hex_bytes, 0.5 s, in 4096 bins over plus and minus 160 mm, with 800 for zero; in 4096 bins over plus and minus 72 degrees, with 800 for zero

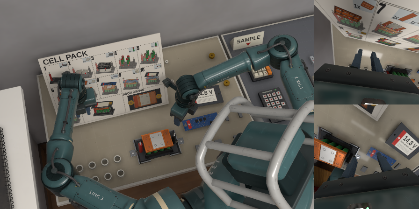R 110 1246 567, 0 100 -1, 54 1 84, 58. L -241 1228 568, 0 100 -1, 96 0 26, 26. Base. Camera 2144, 1 90 44, 100 -2 0

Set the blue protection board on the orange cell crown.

6CF95183E8017FE60578B800800800800800800C36800800800
